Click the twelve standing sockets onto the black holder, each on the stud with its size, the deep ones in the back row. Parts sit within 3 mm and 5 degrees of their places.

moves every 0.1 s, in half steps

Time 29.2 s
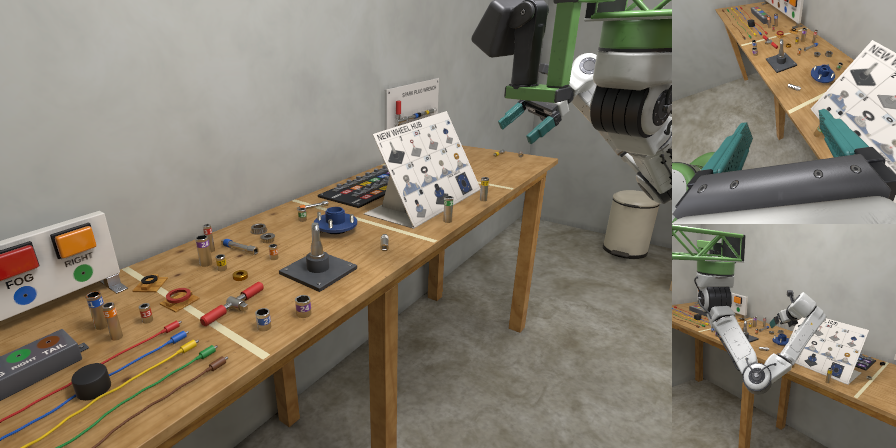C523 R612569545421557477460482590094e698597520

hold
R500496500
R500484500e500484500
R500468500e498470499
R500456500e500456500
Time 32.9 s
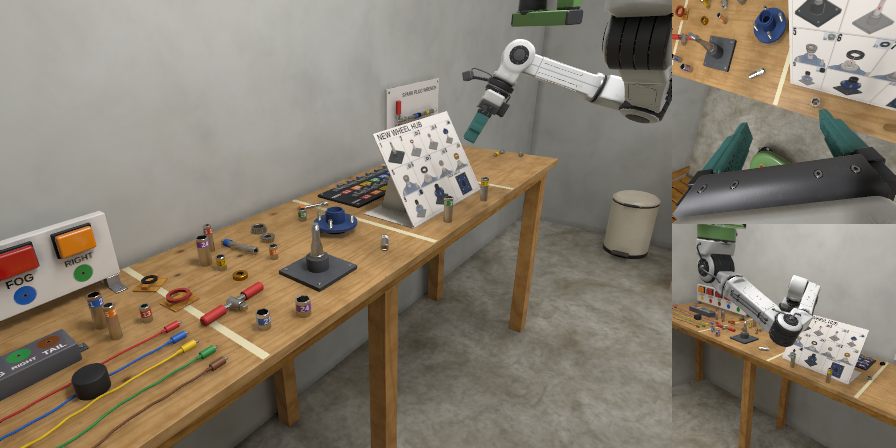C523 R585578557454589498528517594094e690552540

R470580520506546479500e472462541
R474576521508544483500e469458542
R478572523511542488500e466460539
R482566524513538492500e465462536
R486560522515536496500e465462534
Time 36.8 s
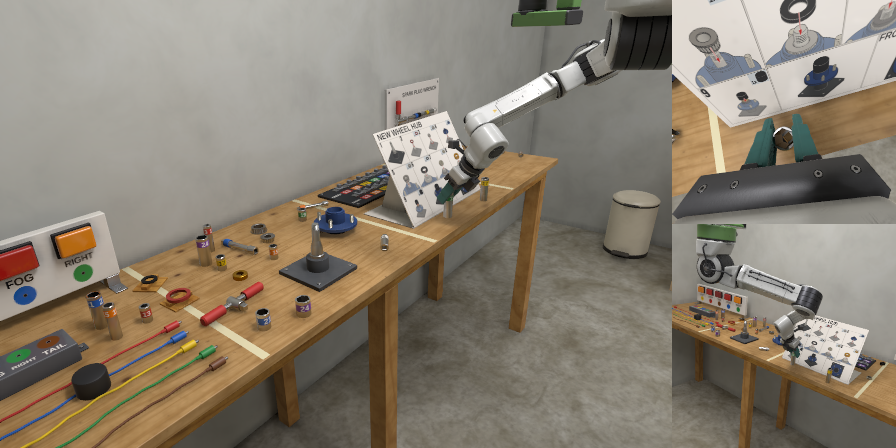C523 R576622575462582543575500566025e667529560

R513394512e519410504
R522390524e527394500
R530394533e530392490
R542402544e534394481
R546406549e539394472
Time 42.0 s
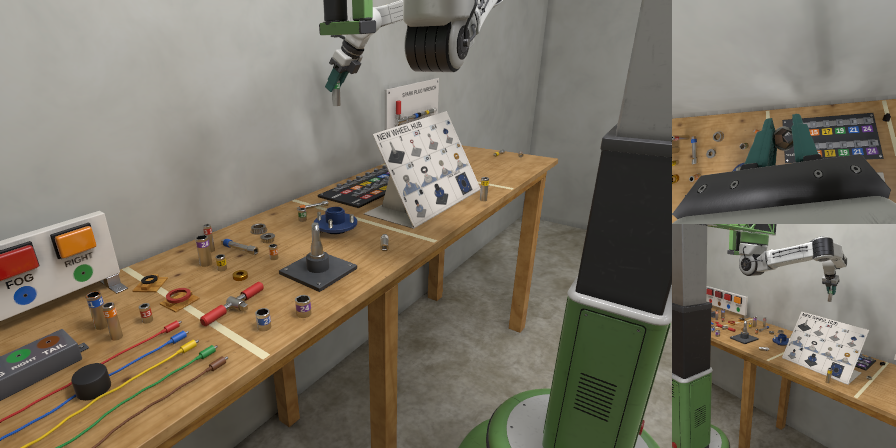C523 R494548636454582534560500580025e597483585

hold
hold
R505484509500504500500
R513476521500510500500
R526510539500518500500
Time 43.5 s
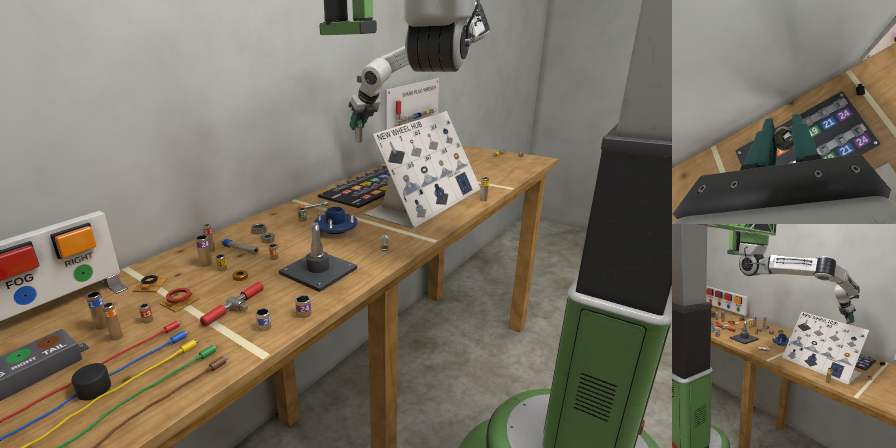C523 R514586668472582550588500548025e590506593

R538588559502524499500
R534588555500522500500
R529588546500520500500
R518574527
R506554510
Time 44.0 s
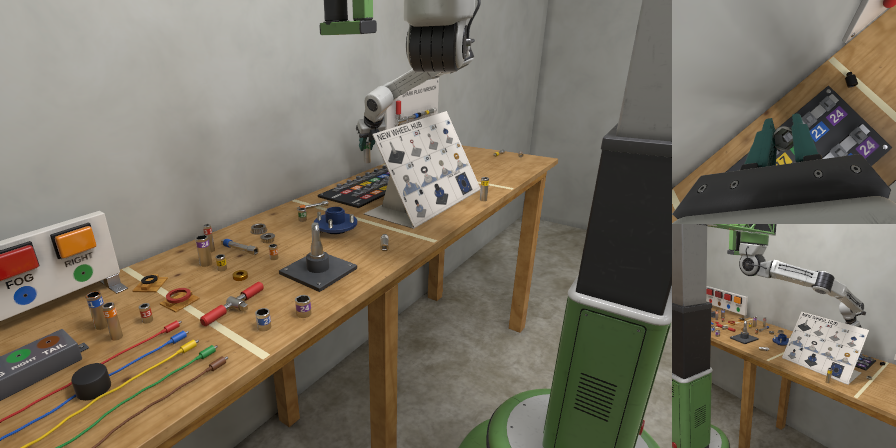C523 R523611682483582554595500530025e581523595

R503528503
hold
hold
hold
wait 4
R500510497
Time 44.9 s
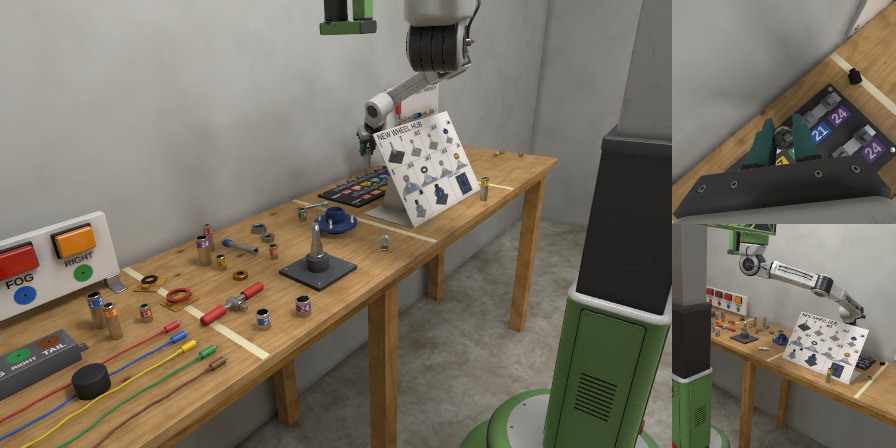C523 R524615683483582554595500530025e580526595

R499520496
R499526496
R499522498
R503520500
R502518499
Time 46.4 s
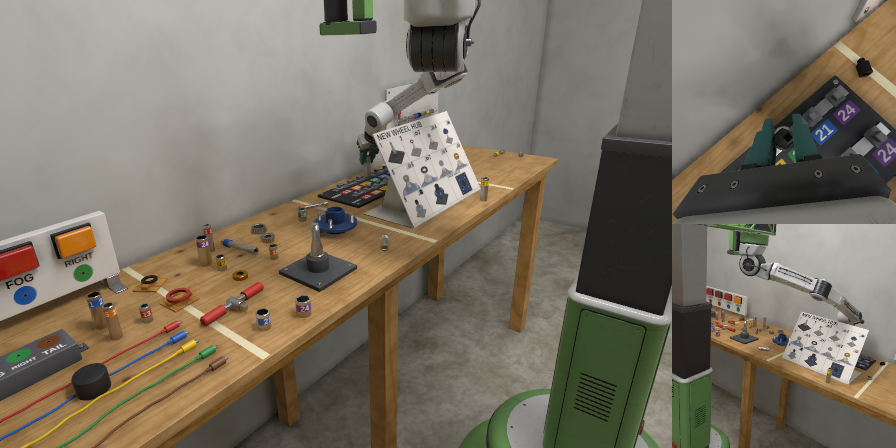C523 R523623682483582555595500530026e578532595

R502500499500500500500
hold
hold
hold
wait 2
R500470497
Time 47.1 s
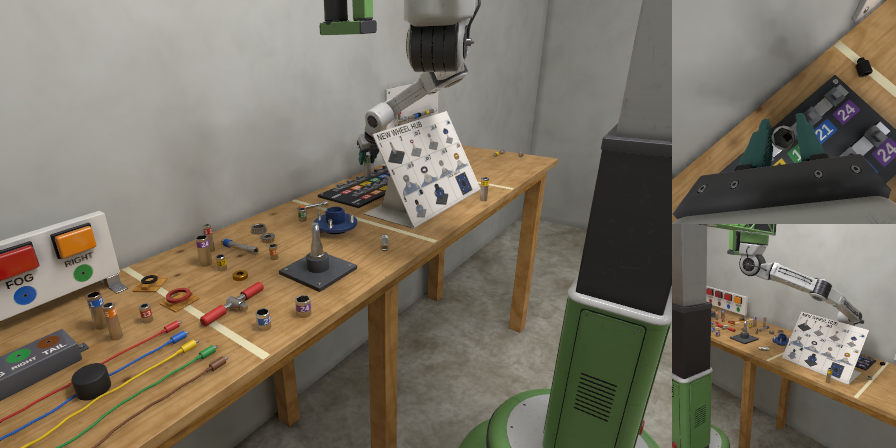C523 R523623682483582555595500530034e578532595

R502438496
R503406495
R502394493500500500540
R502384493500500500540
R502382493500500500540
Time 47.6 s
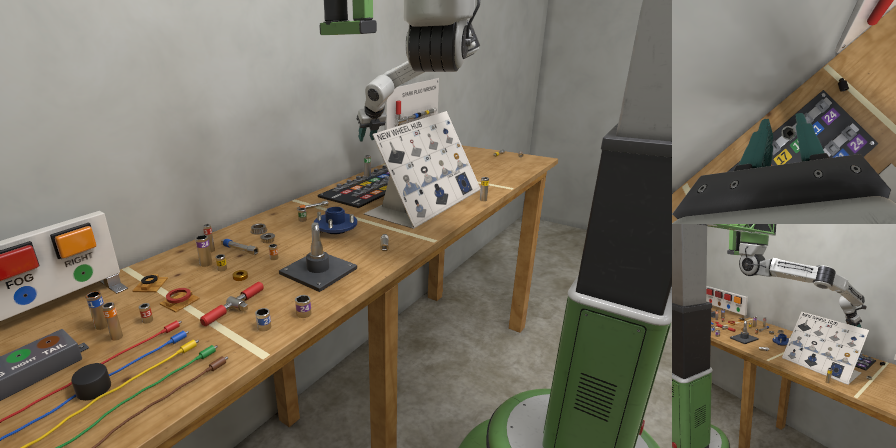C523 R524600681483582555595500530034e585515595

R502382493499500498540
R502384490499500498537
R515388484
R529396475498502501500
R557424459498510501500e550424460
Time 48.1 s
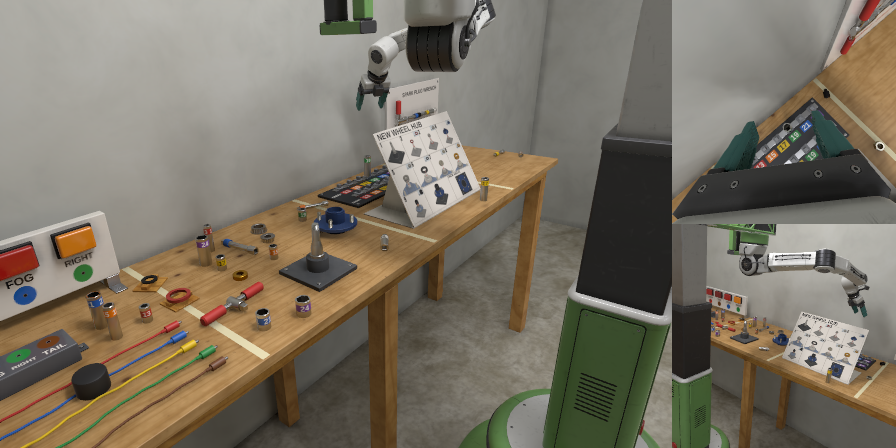C523 R528568676484582555596500528076e593496590

R578452443500520500500e556428452
R594478434500524500500e559438446
R597494432500524500500e567464442
R600502432500524500500e574488439
R597502432500524500500e578504435
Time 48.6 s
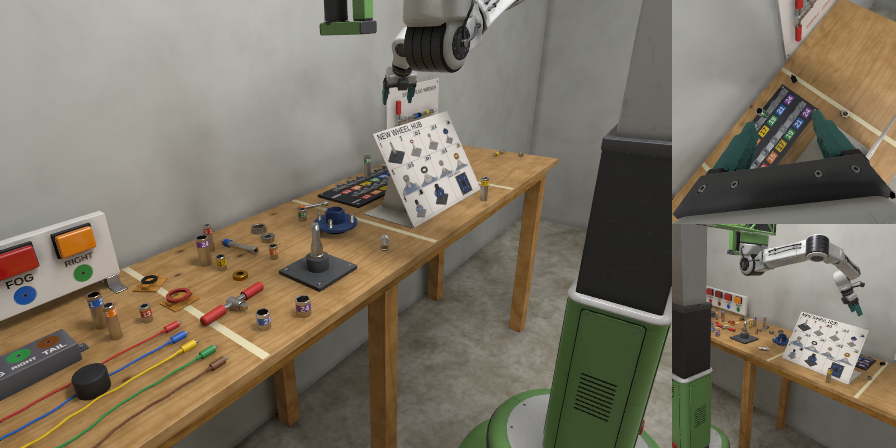C523 R553564659496582558600500508076e609483576

R597500432500522500500e576508432
R599500431500522500500
R600502432500522500500e564502424
R597500432500522500500e562512419
R599502431499524498500e556506417
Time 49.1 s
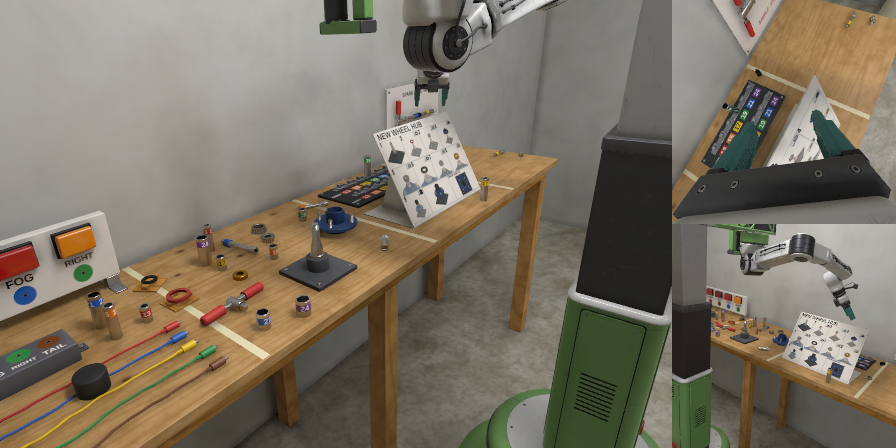C523 R578564641507581558599500488076e628484556

R599500431499524498500e544494417
R597500432500522500500e536486413
R599500431500522500500e532482409
R599502431500522500500
R594510432498522501500
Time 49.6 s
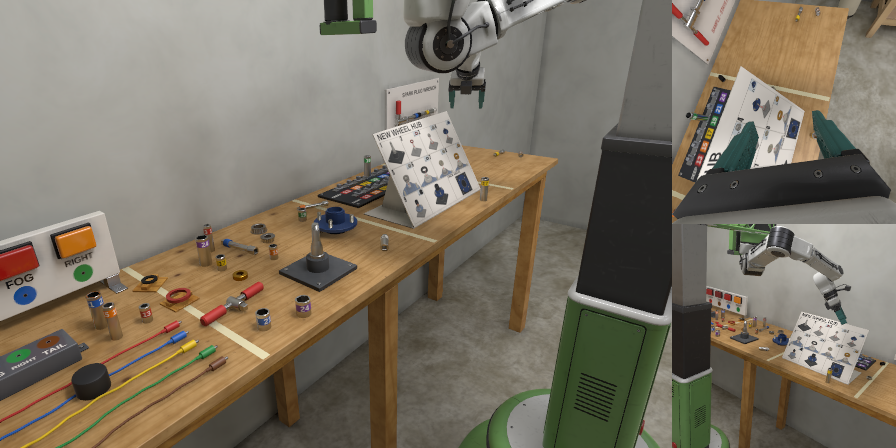C523 R604565623519581555595500468076e637482533

R581540443498520501500
R563570456499514498500
R534596476499508498500
R514610488e516582513
R502616499e511590522
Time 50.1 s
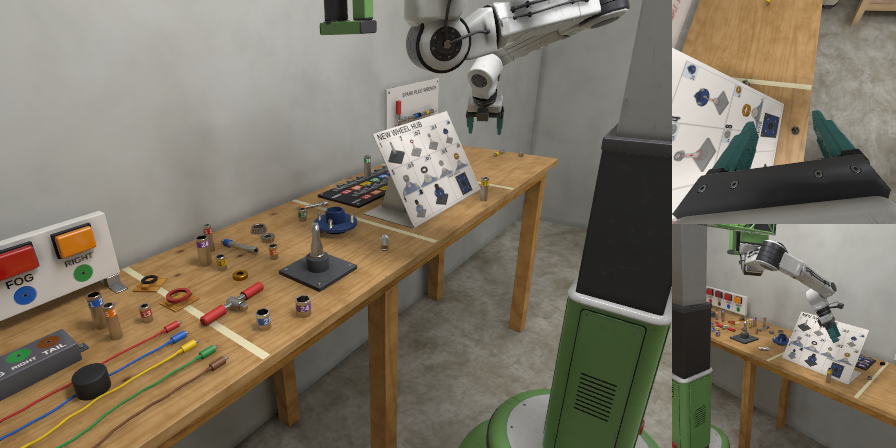C523 R615583615523582553591500460076e643495525

R500616500e507594520
R500614500e504594517
R499610498e499590511
R499590498e497572508
R499560498e495548507
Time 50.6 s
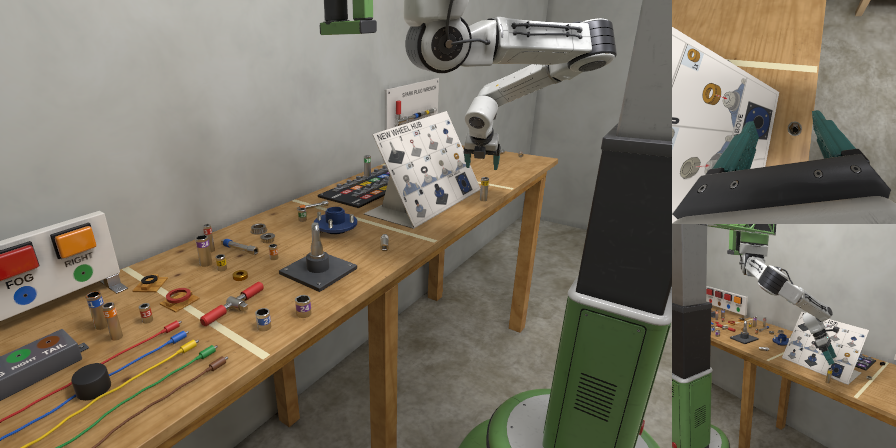C523 R615612615523582552591500460076e643518529

R500530500e497526503
R500510500e498510501
hold
hold
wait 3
R504506502500494500461
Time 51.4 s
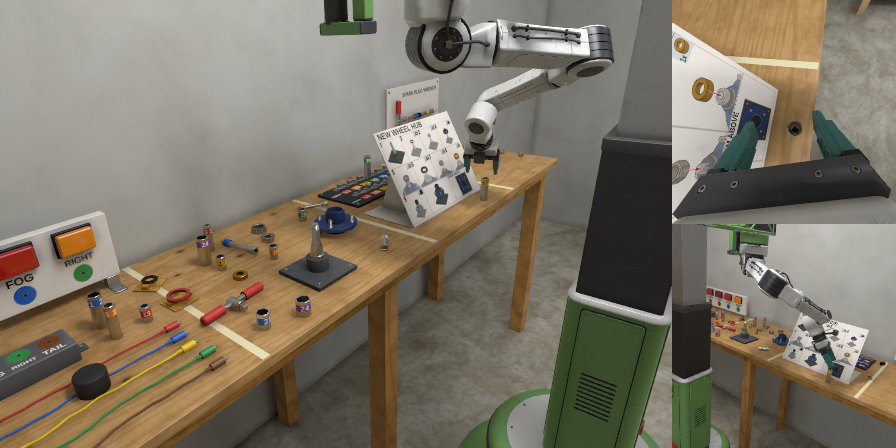C523 R615616615524582552591500459076e643521529

R510514505500486500500
R515522505500478500500
R517528507501474502500
R512536505501474502500
R505540503500478500500
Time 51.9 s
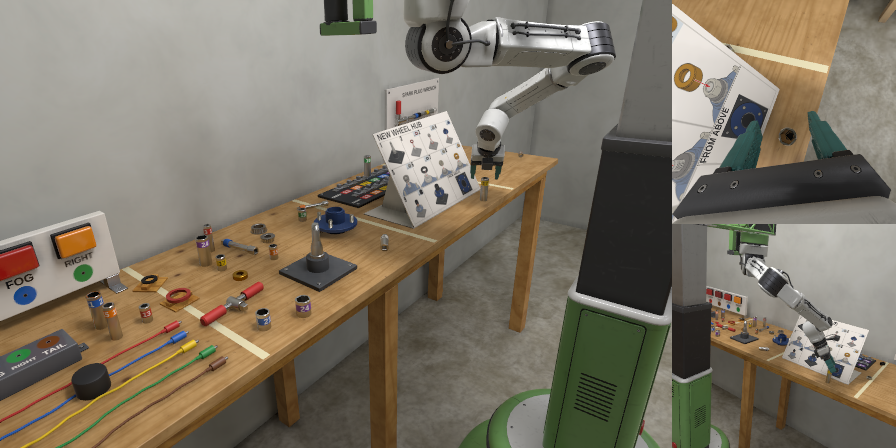C523 R618622616513582556597500477060e643520529

R500534500500486500500
R500526500500494500500
hold
R500504500
hold
R500500500500500500463
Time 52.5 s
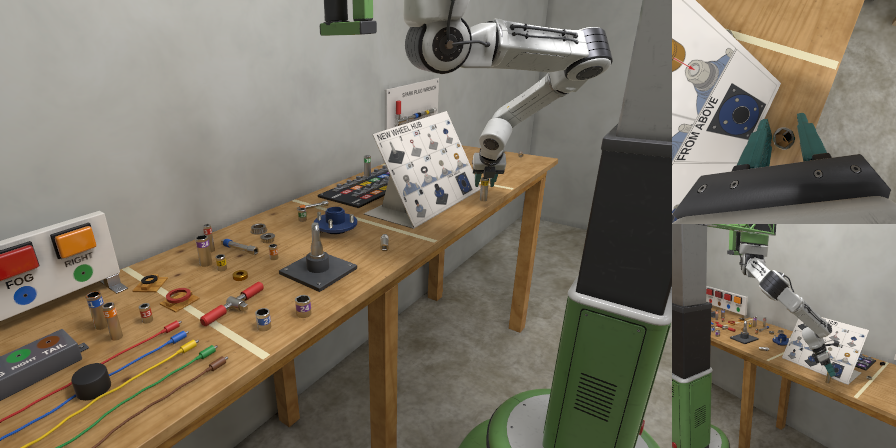C523 R618628616509582557599500483037e642522531

hold
R500500500
hold
hold
hold
hold
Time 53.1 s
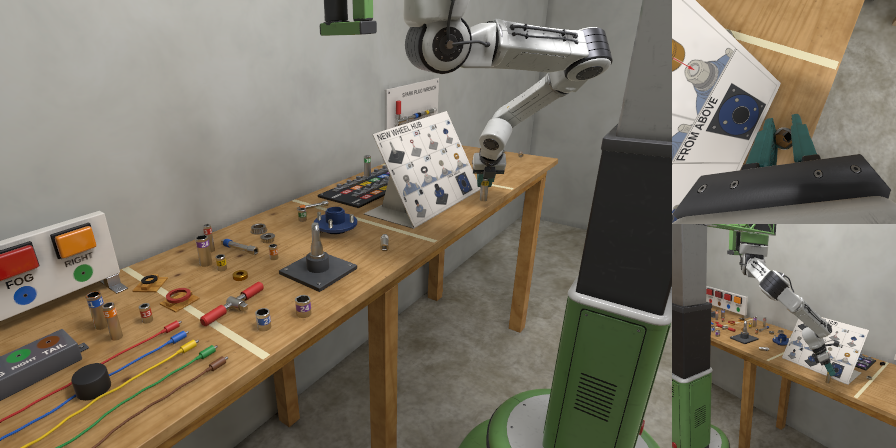C523 R618628616510582557599500483023e642522531

hold
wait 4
R500472500
R500442500
R502410499
R500396500e502404496
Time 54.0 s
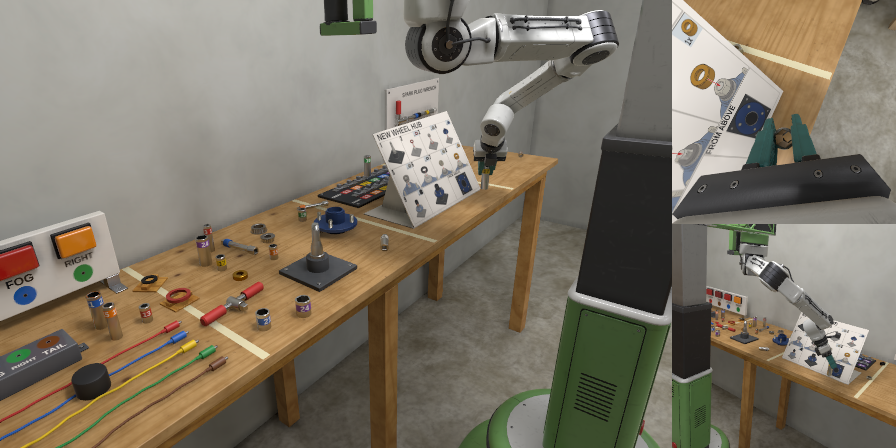C523 R618615616510582557599500483023e643514529

R500386500e496392495
R500386500500498500500e489388494
R500386500e482386492
R500386500e480398483
R498386501e487428461
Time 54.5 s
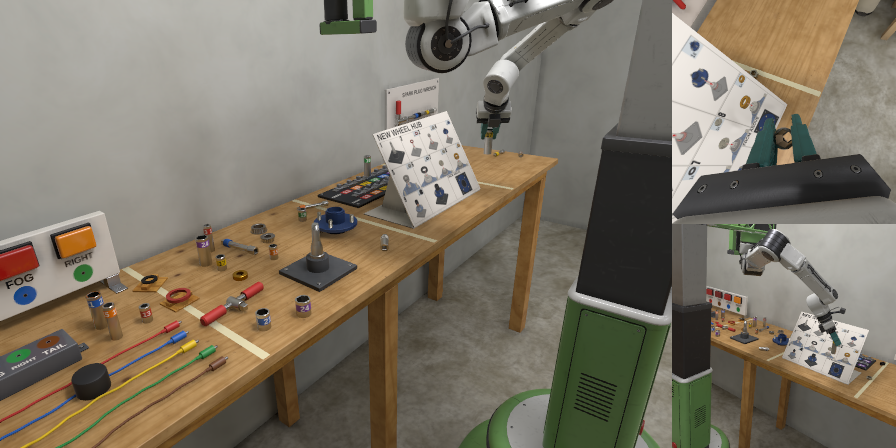C523 R618585616509582557599500484023e640485527

R500388500e496458443
R498388501e502480438
R492390507e509500440
R472400516501496502500e505506469
R447416527501492502500e504514505
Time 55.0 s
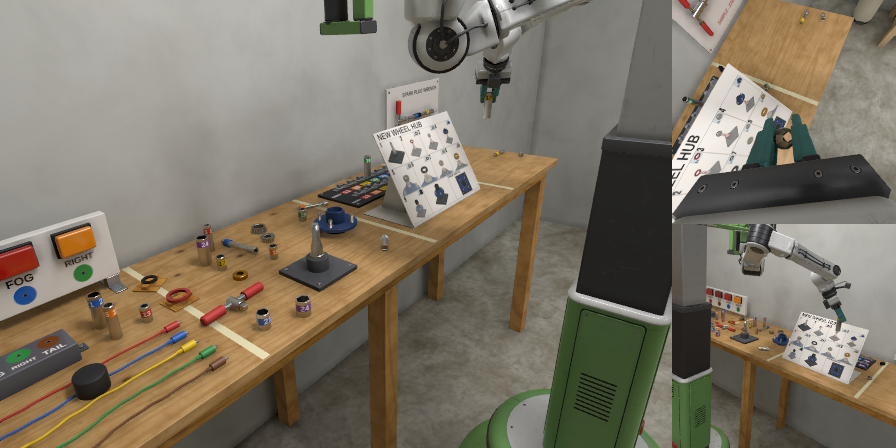C523 R614557618508582557599500486023e640480514

R423446543500488500500e498508544
R408474550500486500500e490502574
R398492554500486500500
R398496554502486499500
R398500554502486499500
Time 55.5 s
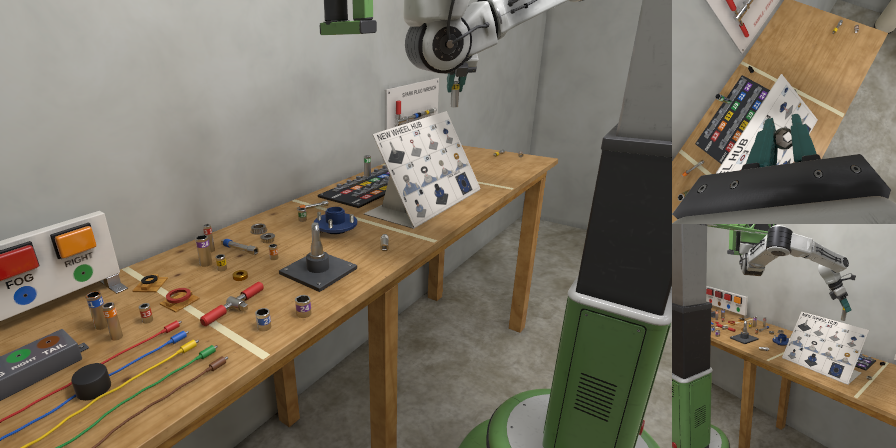C523 R590552632501582558600500498023e637481532

R398500554500488500500
R398498554501488502500
R400498552501486502500
R400498552500486500500
R398498554500486500500
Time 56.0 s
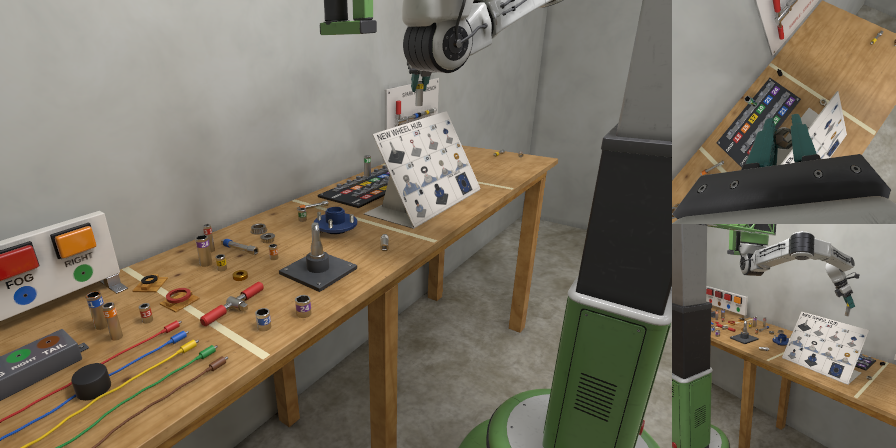C523 R563552646494582557599500510023e627483556

R398498554500486500500
R400498552500486500500
R400498552500486500500
R400498552501486502500
R400498552501486502500
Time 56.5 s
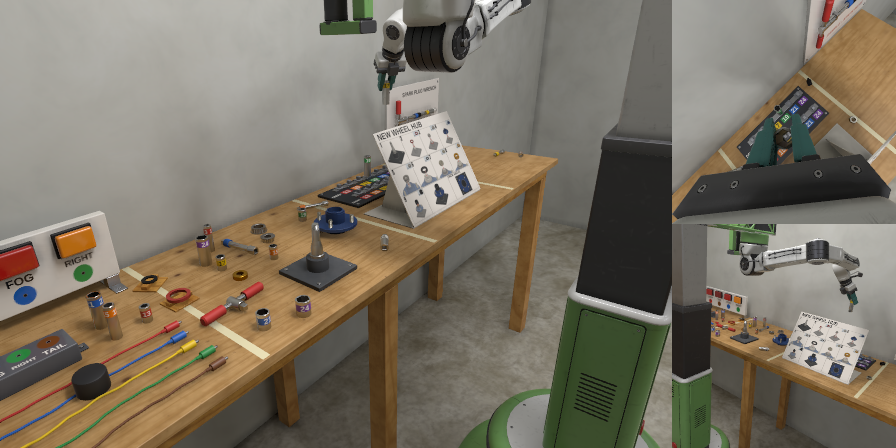C523 R537552660487582556597500523023e611487576

R399502551502486499500
R401512551502486499500
R410526546501486502500
R437550534
R463572519
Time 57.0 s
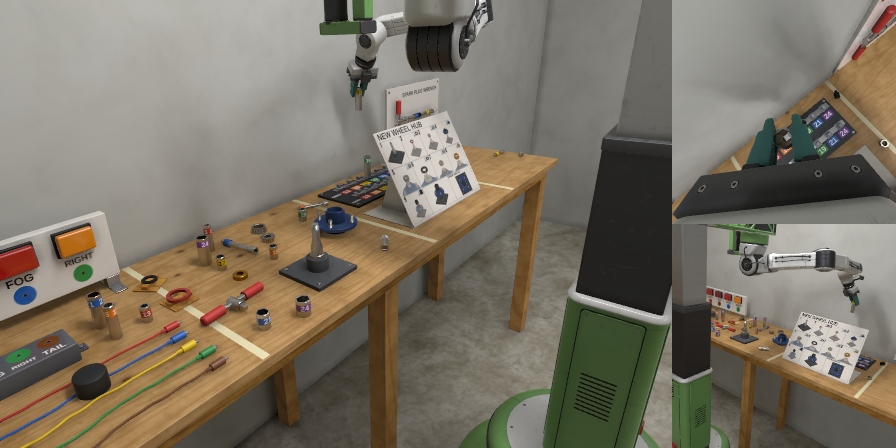C523 R515560671481582554595500532023e592495590

R485586507
R497588503
R502590499500498500500
R502590499
R502592499e488544508
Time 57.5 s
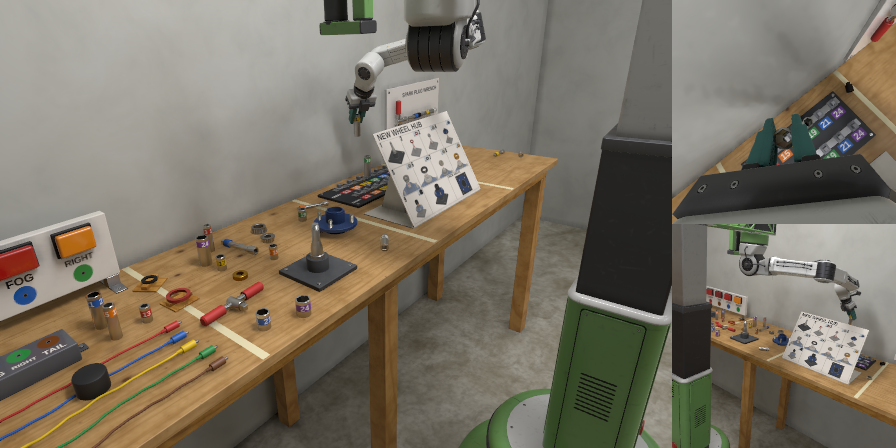C523 R514584672481582555594500533023e589509593

R502590499
R502590499
R502590499
R502590499
R499586498
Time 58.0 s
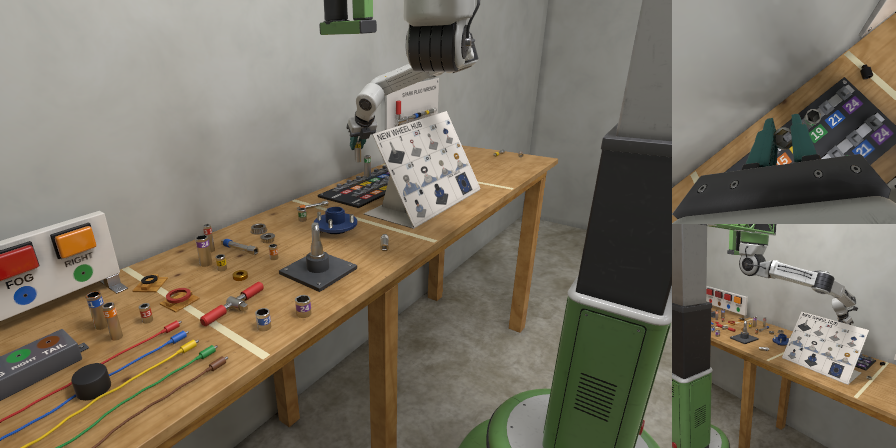C523 R514608672481582554594500533023e585522594

R499572498
R502554499
R502528499
hold
hold
hold
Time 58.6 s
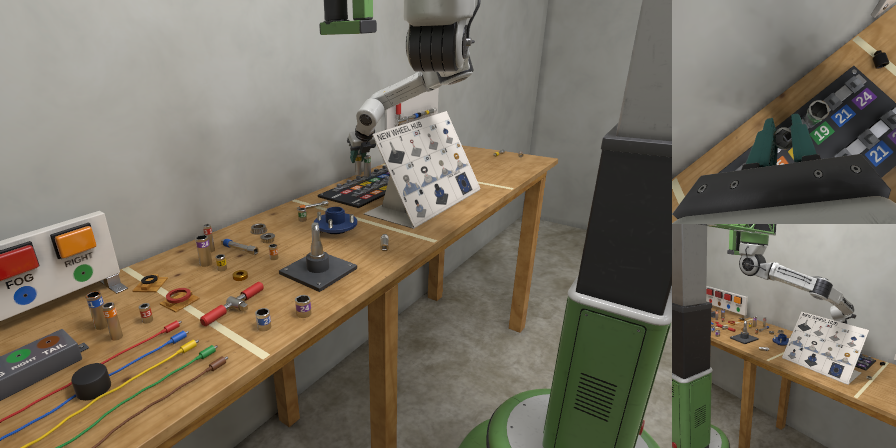C523 R514618672481582555594500533023e582530594

R500498500
hold
R500506500
R500514500
R500520500
R500518500
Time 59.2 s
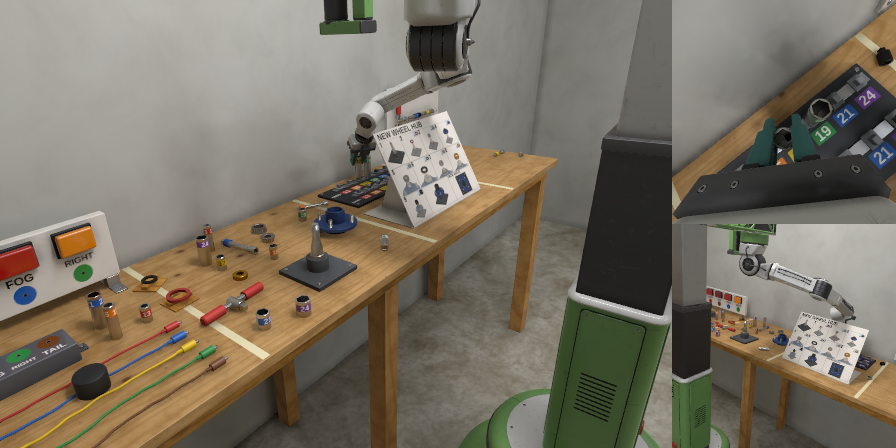C523 R514621672481582555594500533023e581532594

R502520499
R502522499
R502526499
R502530499
hold
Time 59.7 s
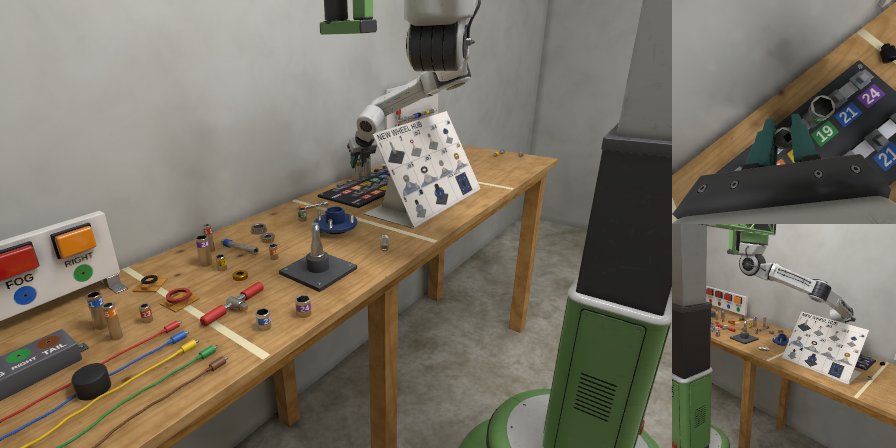C523 R514623672480581555594500533023e580534594

R502522499
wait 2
R502512499499502498510
R502502499499502498509
R502500499
hold
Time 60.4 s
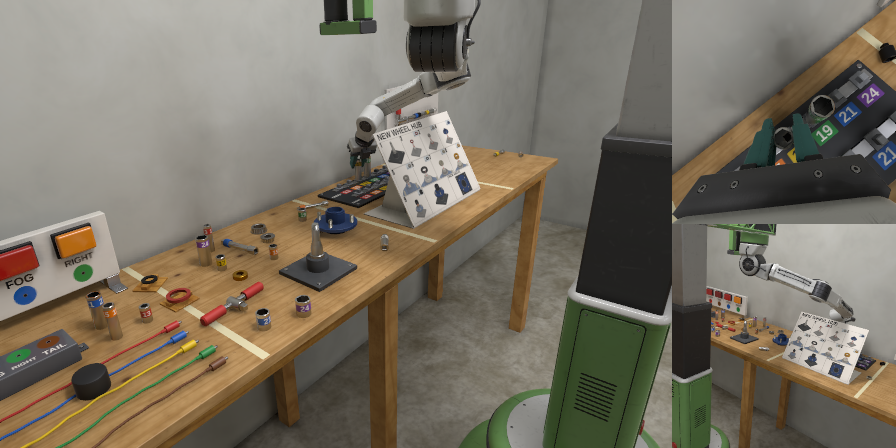C523 R514623672481581555595500533031e580534594

hold
hold
hold
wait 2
R502472496
R502442490
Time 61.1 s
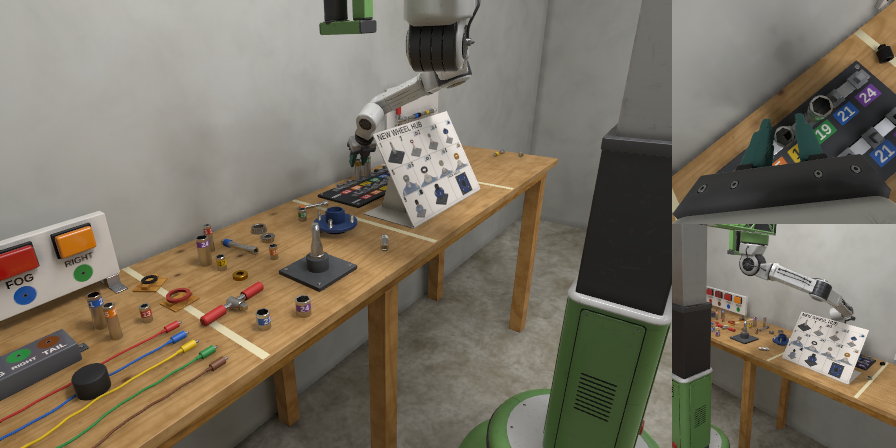C523 R514622671481582555595500532032e581532594

R503414482
R497406469500498500524e536432498
R478424445500492500500e526436499
R458454420500488500500e519460497
R444484405498486501500e509486498
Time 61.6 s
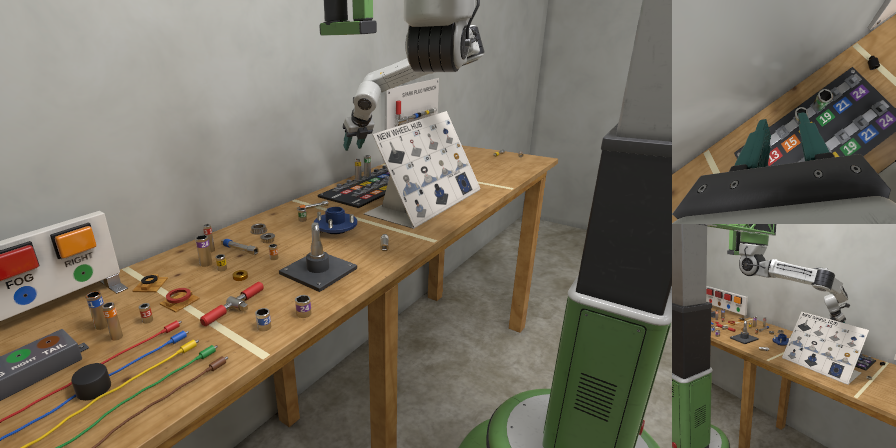C523 R509602657478581554592500538045e588518593

R440496404498484501500e498494501
R439504402500484500500
R438504401500484500500
R438504401500484500500
R440504401500484500500
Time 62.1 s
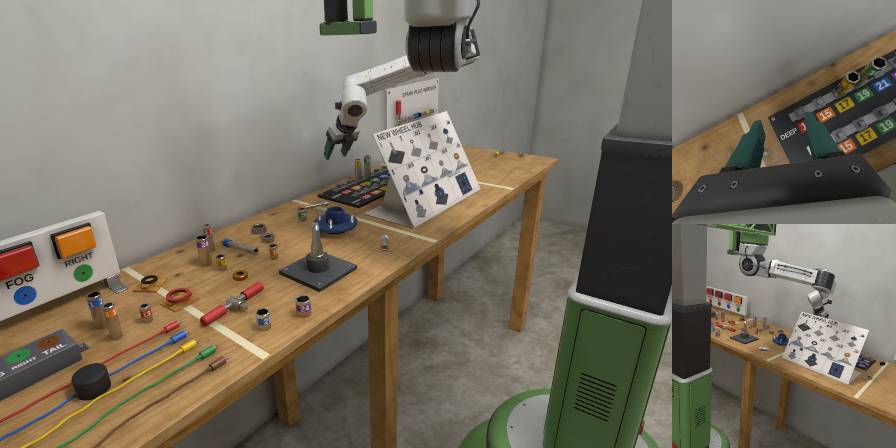C523 R493603632470581550586500551056e586519594

R440504401500484500500e467514510
R440502401500486500500e461512513
R439502402500486500500e452520512
R439504402500484500500e451526511
R439504399500484500500e443526510
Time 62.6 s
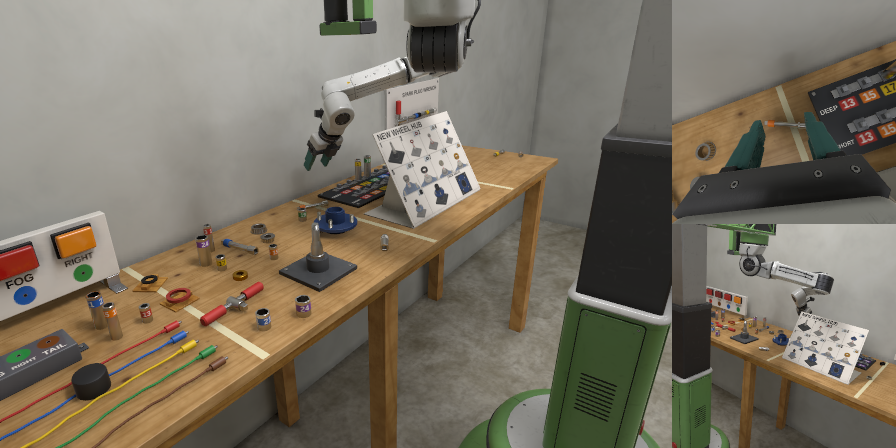C523 R479604608464581546579500561056e575525597

R440502401500484500500e438526508
R439504399498484501500e431528506
R440504401498484501500e426530503
R440504401501484502500e421530500
R440502401501484502500e414528495
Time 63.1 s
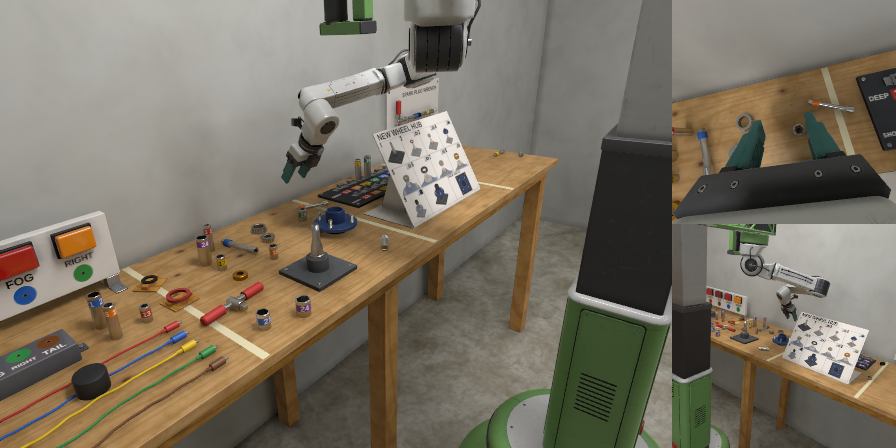C523 R461605580456580540568501573056e557532598

R440502401500486500500
R440504401500486500500
R440504401500484500500
R440504401500484500500e404524475
R440502401500484500500e403520470
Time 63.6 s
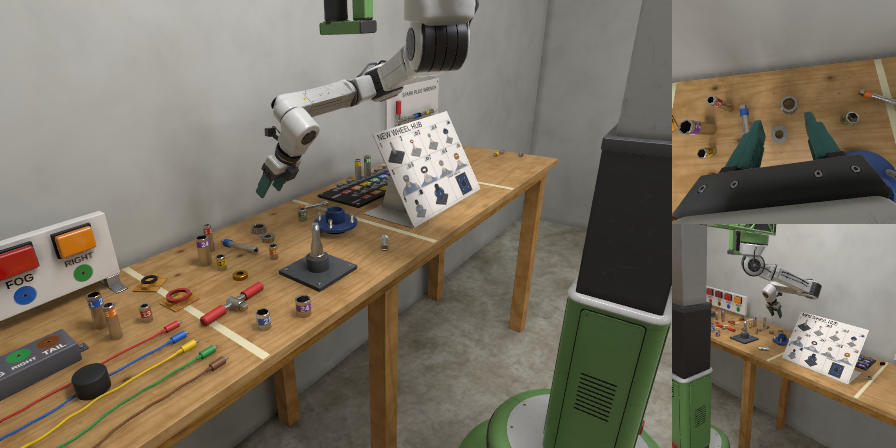C523 R446606554452581534558500582056e533540594

R439502399501484502500e405522463
R440502401501484502500e408522458
R442502399498484501500e411518453
R442502399498484501500
R440502401500484500500
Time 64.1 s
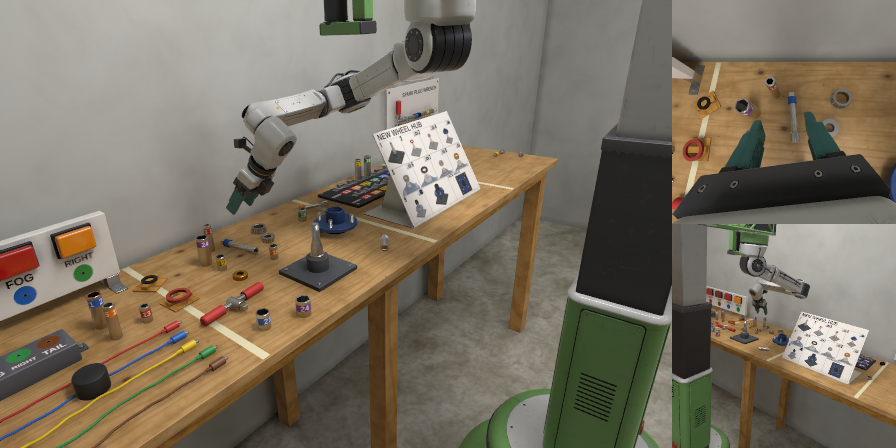C523 R430606528447580527545501589056e508545583

R440504401501484502500
R442504399501484502500
R442502399498484501500
R442502399498484501500
R442502402500484500500e433498423
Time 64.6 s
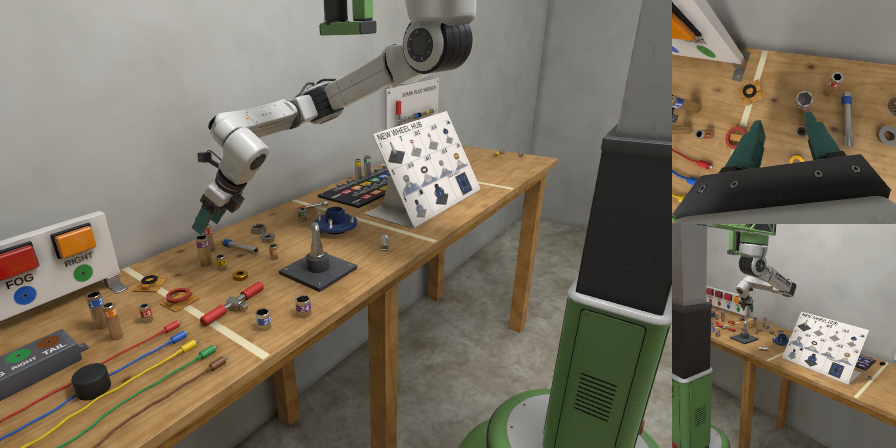C523 R415608501443580519532500595056e489548565

R442502399501484502500e438494422
R440502401500484503500e443494419
R442502399498484501500
R442502402500484500500
R443502401501484502500
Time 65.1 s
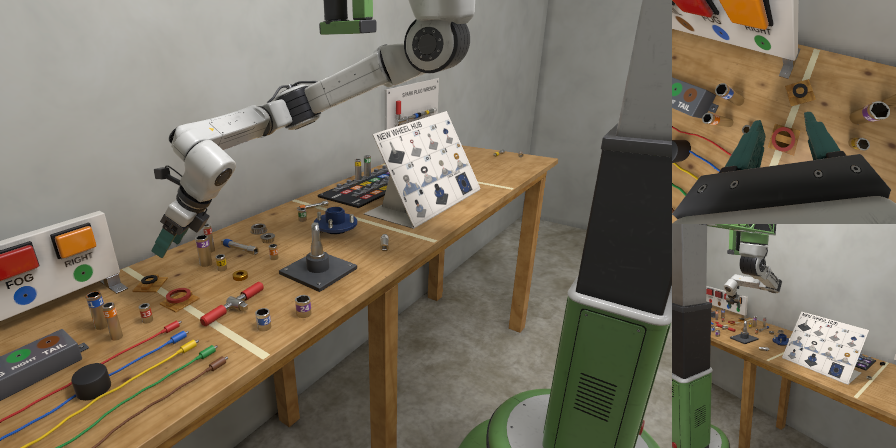C523 R399609475441580512519500598056e474546543

R442502399500484503500
R442500399498484501500
R440500401498484501500
R440502401500484503500
R443508404500484503500
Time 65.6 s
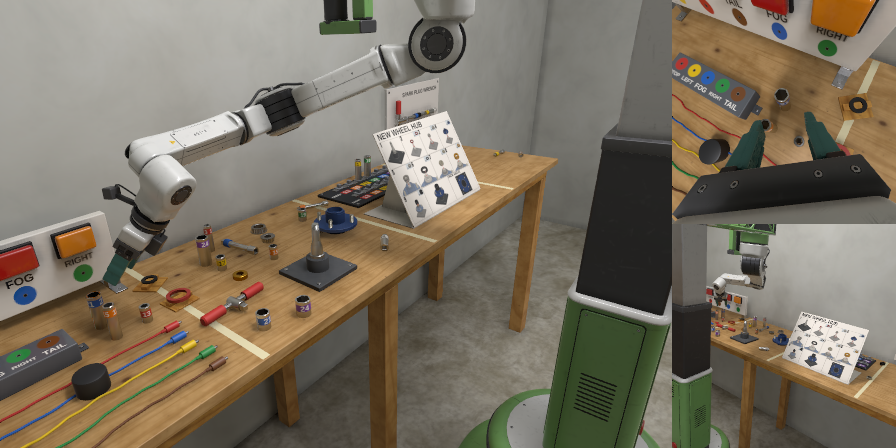C523 R384610449439579503505500600056e466544517

R448514413500484500500
R465526441
R482534473
R493526495
hold
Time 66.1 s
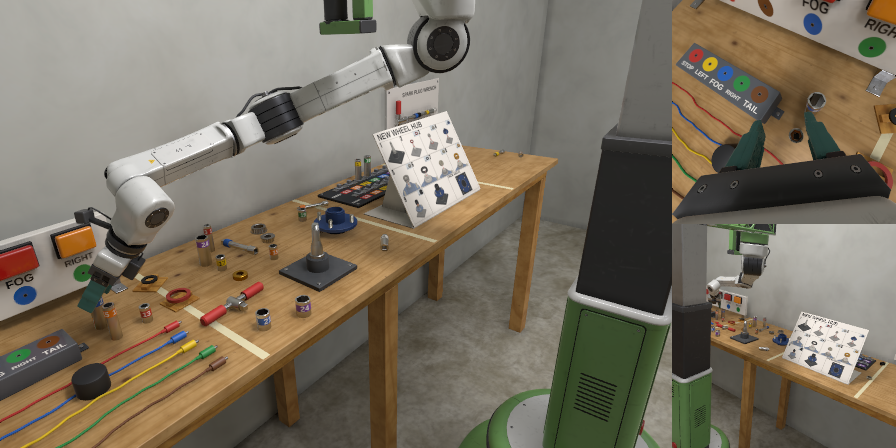C523 R378616438440580500500500600056e466544498

R500500500
hold
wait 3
R500504506500506503480
R498508510501514504500
R498514513501522504500
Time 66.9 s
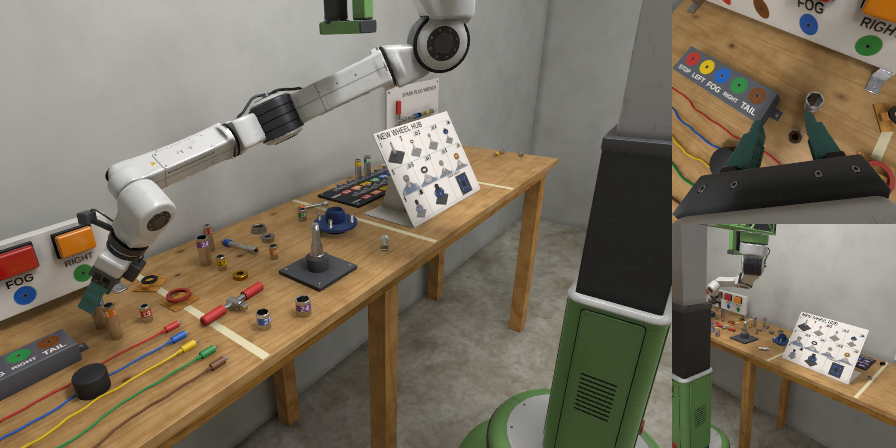C523 R377617439438579503504500600052e466545497

R497516515501528507500e500488463
R499520517501532507500e503486452
R497522515501532507500e509490440
R499528511502530506500e521498426
R499530508502524506500e527504415
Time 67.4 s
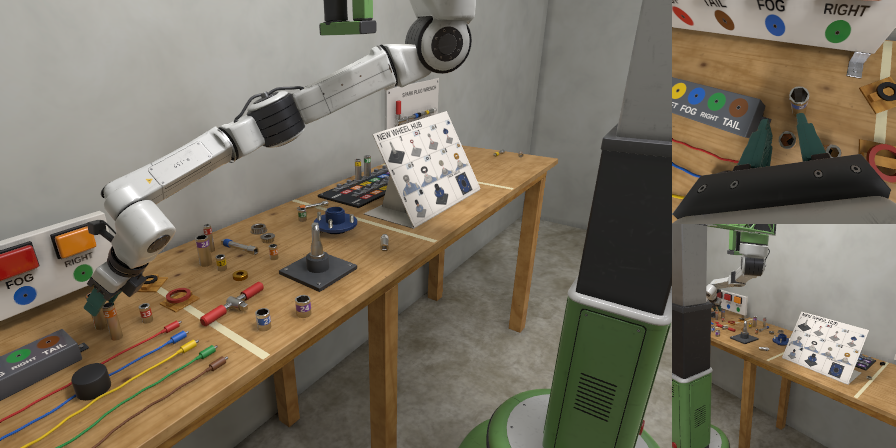C523 R377622443437575518528500596036e468543483

R501528504501516504500
R501522502
R501512502500502500500
hold
R500500500
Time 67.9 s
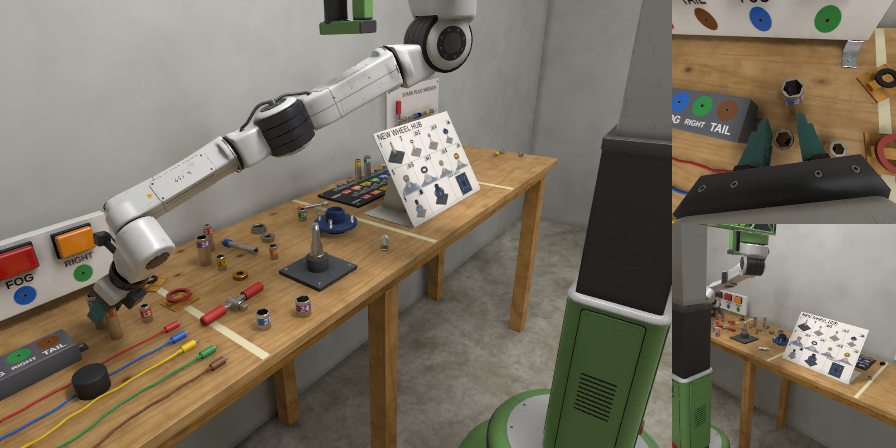C523 R377627444437574525537500593036e473544472

R502500499500500500464
hold
hold
R500500500
hold
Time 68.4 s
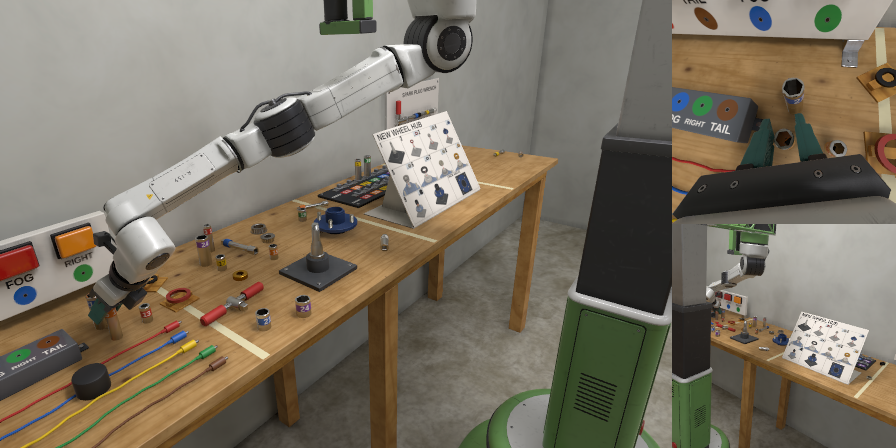C523 R377628444437574525537500593027e473544471

hold
hold
hold
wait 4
R499470498
R500442500e460466567
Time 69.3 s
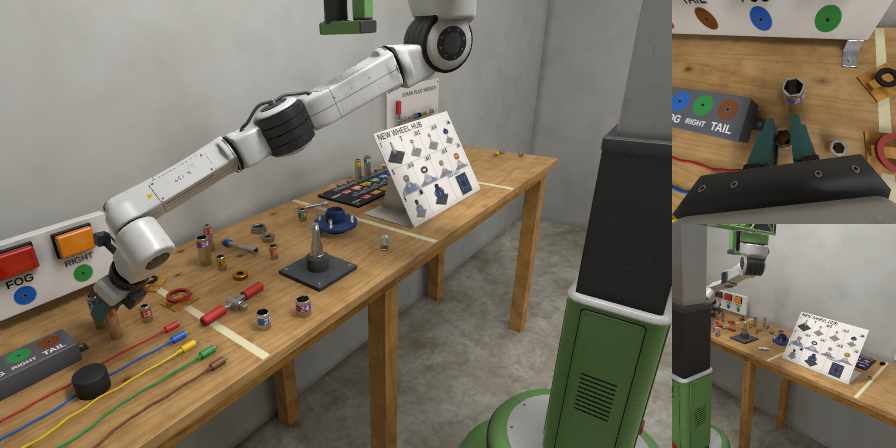C523 R377626443437574525537500593022e472544473

R506420516500502500500e449440581
R516416528500504500500
R530426553500508500500
R544450578502512499500
R554474596502514499500
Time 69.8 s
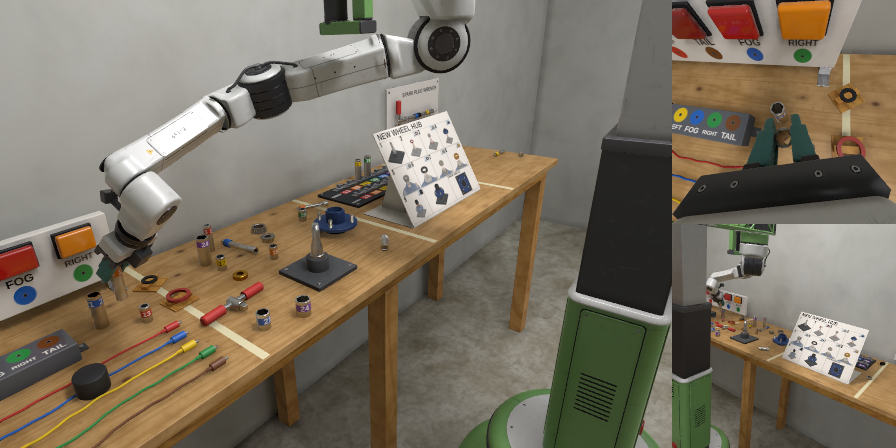C523 R383608453438573528542500591022e462529498

R557488602500512500500
R558496603500512500500
R558498603500512500500
R558498601502512499500
R558498601502512499500
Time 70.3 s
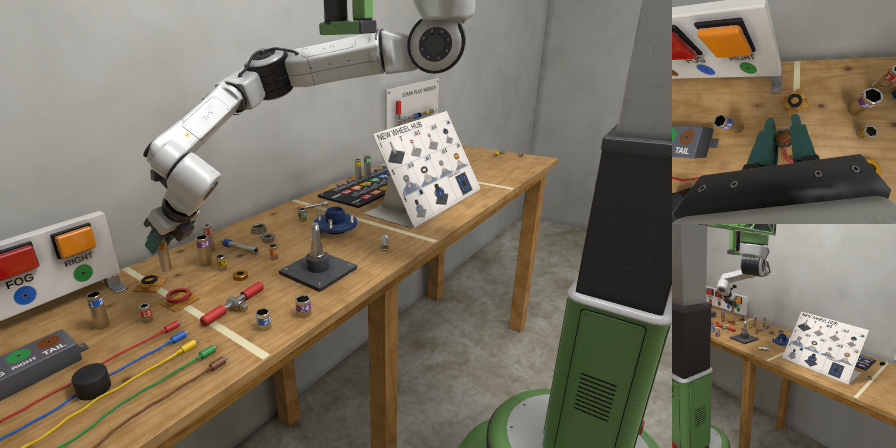C523 R397607479441573534551500586022e462524525

R559498602500514500500
R559498602500514500500
R558498601500512500500e528480581
R558498601500512500500e531476579
R558498601500512500500
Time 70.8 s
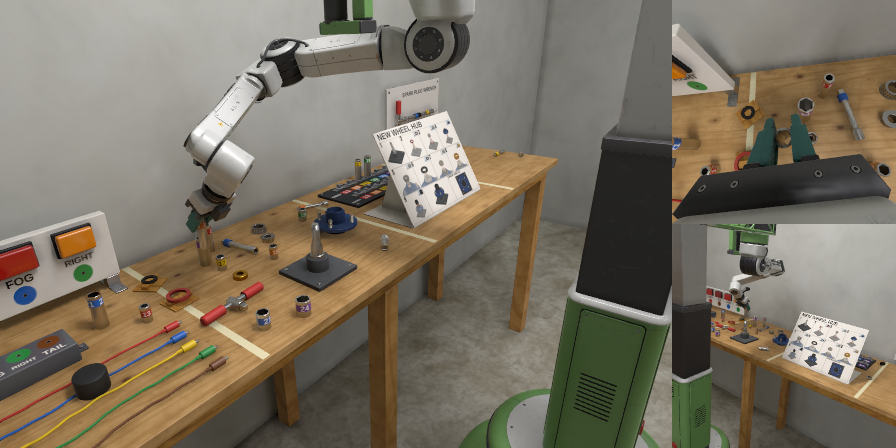C523 R413607505445573540560500580022e469519548

R558498601502512499500
R558498601502512499500
R558500598500512500500
R557500599500512500500e553482570
R560498599500510500500e553476565
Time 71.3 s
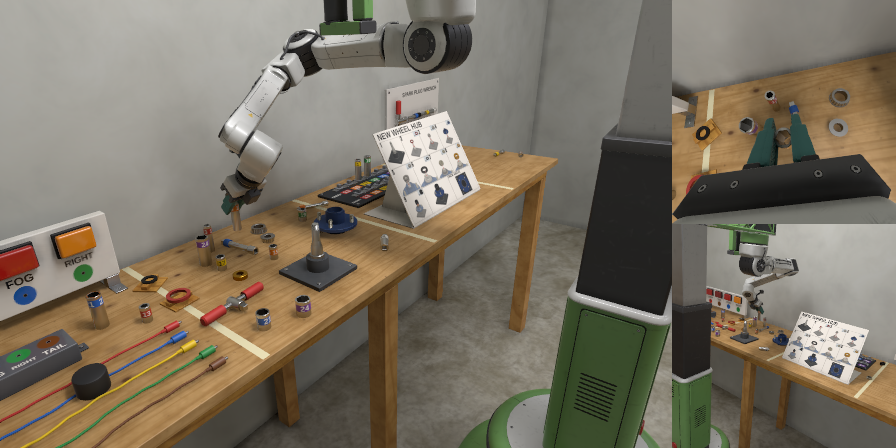C523 R428607531450573546568500574022e481515568

R560498599500510500500
R560498599502512499500e573492569
R557496599503512500500e573490563
R558502598500512500500e573484556
R558502598500512500500e572480549
